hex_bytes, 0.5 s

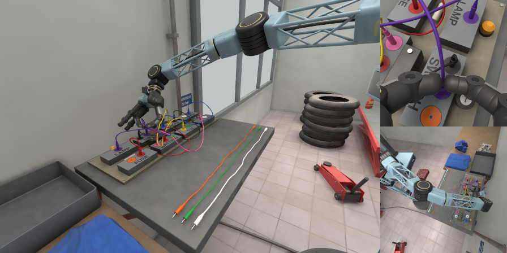R -213 304 728, -19 70 -68, -96 0 27, 0, tips 0 -13 158, 30 105 172, 0 10 161, -30 111 168. Base. Camera 378, -2 39 92, 100 5 0

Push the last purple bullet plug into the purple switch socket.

7C37FC857800800800FFA80084C7CC8008157F680079A7A680078C84C800800800
